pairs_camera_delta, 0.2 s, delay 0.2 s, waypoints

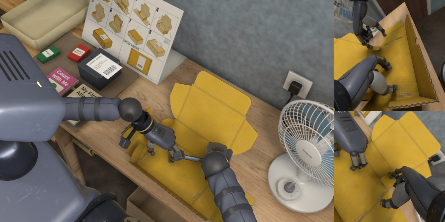R 136 172 1190, -1 60 80, 26 -78 58, 47, tips 15 4 123, 16 88 124, 6 44 75, -10 40 66, -21 39 60. L -15 148 1261, 0 59 80, -96 -24 17, 51, tips 15 -14 125, 24 -78 125, 7 -82 125, -10 -40 66, -22 -39 60. Base. Camera 1116, 1 -60 -80

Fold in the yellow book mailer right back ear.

R: position x=-19 y=-17 z=+23 rotation rx=-1.1 ry=-0.3 rz=+1.0 grip=+1 thumb thumb_x=+0 thumb_y=+0 thumb_z=+0 index index_x=+0 index_y=+2 index_z=+0 middle middle_x=+0 middle_y=-1 middle_z=+0 ring ring_x=+0 ring_y=+0 ring_z=-1 little little_x=+0 little_y=+0 little_z=+0 | L: position x=-3 y=+6 z=+9 rotation rx=-0.2 ry=+0.0 rz=+0.0 grip=-2 thumb thumb_x=+0 thumb_y=-1 thumb_z=+0 index index_x=+0 index_y=-1 index_z=+1 middle middle_x=-1 middle_y=+3 middle_z=+0 ring ring_x=+0 ring_y=+0 ring_z=-1 little little_x=+1 little_y=+0 little_z=-1 | base forward=+0 left=+0 turn_left=+0.0
